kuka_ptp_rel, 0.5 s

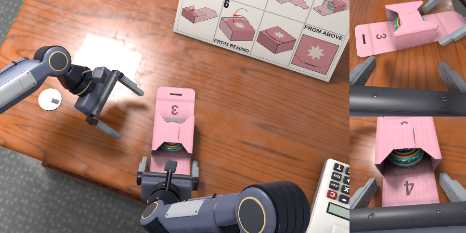R joints -8 46 22 134 46 -54 135, 436 -49 16, 70 10 -71, 14 -99 0, 110. L joints 36 67 59 78 -25 65 95, 530 77 48, -16 -75 -64, -98 20 0, 110. Torso joints 403. Base. Camera 139 -130 1294, 31 7 -95, 22 -97 0

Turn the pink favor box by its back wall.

R: PTP_REL {A1 0.12, A2 0.03, A3 -0.03, A4 0.07, A5 -0.28, A6 -0.05, A7 0.13}
R: GRIP(82.7)
